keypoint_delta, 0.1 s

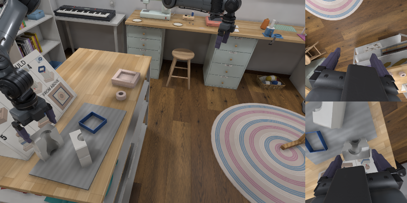R -383 540 443, 0 100 0, -48 0 -88, 94. L 427 435 1046, 0 100 0, -63 0 -78, 94. Base. Camera 1526, 3 66 75, 100 -5 0

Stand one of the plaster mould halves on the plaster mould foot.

R501522500501500501501500500 L500500500 B500500500
